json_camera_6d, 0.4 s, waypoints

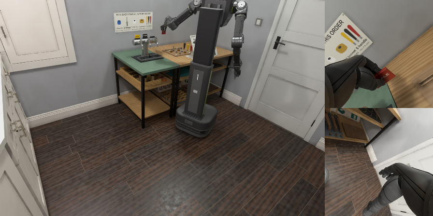R 795 -334 2044, 6 91 40, 44 -39 81, 81, tips 13 -10 103, 18 89 104, 3 90 105, -11 90 102, -24 88 86. L 17 -968 2395, -11 78 62, 58 55 -60, 1, tips 13 -33 105, 20 -46 106, 6 -47 105, -9 -35 47, -18 -35 43. Base. Camera 1515, 5 -84 -55
{"right": {"position": [0.795, -0.334, 2.044], "rotation": [-0.895, -0.126, 0.427, 0.441, -0.387, 0.810], "gripper": 0.081, "thumb": [0.013, -0.010, 0.103], "index": [0.018, 0.089, 0.104], "middle": [0.003, 0.090, 0.105], "ring": [-0.011, 0.090, 0.102], "little": [-0.024, 0.088, 0.086]}, "left": {"position": [0.017, -0.968, 2.395], "rotation": [0.804, -0.296, 0.516, 0.585, 0.551, -0.595], "gripper": 0.001, "thumb": [0.013, -0.033, 0.105], "index": [0.020, -0.046, 0.106], "middle": [0.006, -0.047, 0.105], "ring": [-0.009, -0.035, 0.047], "little": [-0.018, -0.035, 0.043]}, "base": [0.000, 0.000, 0.000]}

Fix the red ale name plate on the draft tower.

{"right": {"position": [0.795, -0.334, 2.044], "rotation": [-0.895, -0.126, 0.427, 0.441, -0.387, 0.810], "gripper": 0.081, "thumb": [0.013, -0.010, 0.103], "index": [0.018, 0.089, 0.104], "middle": [0.003, 0.090, 0.105], "ring": [-0.011, 0.090, 0.102], "little": [-0.024, 0.088, 0.086]}, "left": {"position": [-0.064, -0.950, 2.312], "rotation": [0.795, -0.292, 0.531, 0.581, 0.616, -0.532], "gripper": 0.000, "thumb": [0.016, -0.053, 0.096], "index": [0.018, -0.035, 0.102], "middle": [0.005, -0.038, 0.100], "ring": [-0.009, -0.036, 0.047], "little": [-0.018, -0.034, 0.043]}, "base": [0.000, 0.000, 0.000]}
